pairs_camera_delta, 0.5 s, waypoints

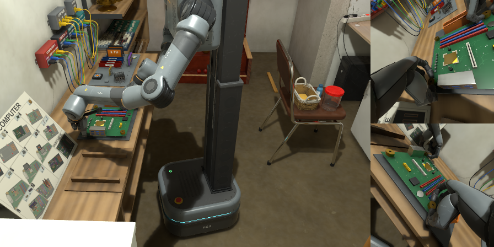R -266 -75 1513, 0 79 61, -96 18 -23, 7, tips 17 30 108, 25 64 109, 6 43 73, -13 40 65. L -444 39 1361, 1 81 59, 45 52 -73, 7, tips 17 -30 107, 26 -64 108, 6 -43 73, -13 -40 65. Base. Camera 872, 0 -80 -60

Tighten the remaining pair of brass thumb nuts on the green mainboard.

R: position x=+0 y=+1 z=-3 rotation rx=-0.7 ry=-15.0 rz=-11.5 grip=-7 thumb thumb_x=+1 thumb_y=+11 thumb_z=-6 index index_x=-1 index_y=-10 index_z=-6 middle middle_x=+0 middle_y=+0 middle_z=-2 ring ring_x=+0 ring_y=+0 ring_z=-2 | L: position x=+0 y=-1 z=-1 rotation rx=+0.5 ry=-15.7 rz=-11.0 grip=-7 thumb thumb_x=+2 thumb_y=-14 thumb_z=-6 index index_x=-1 index_y=+14 index_z=-7 middle middle_x=+0 middle_y=-1 middle_z=-5 ring ring_x=+0 ring_y=+0 ring_z=-5 | base forward=+0 left=+0 turn_left=+0.0
